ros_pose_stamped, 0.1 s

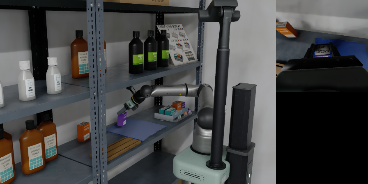R 639 -55 985, 72 20 -66, 26 -97 -1, 50. Base. Camera -510 1388 1554, 56 -79 -23, -82 -58 0
pose: {position: {x: 0.6388, y: -0.0546, z: 0.9854}, orientation: {x: -0.904, y: -0.117, z: -0.408, w: 0.057}}
gripper: {position: 0.0502}
base: {forward: 0.0000, left: 0.0000, turn_left: 0.000}

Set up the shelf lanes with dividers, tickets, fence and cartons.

pose: {position: {x: 0.6371, y: -0.1078, z: 0.9892}, orientation: {x: -0.905, y: -0.106, z: -0.410, w: 0.049}}
gripper: {position: 0.0406}
base: {forward: 0.0000, left: -0.0001, turn_left: 0.000}
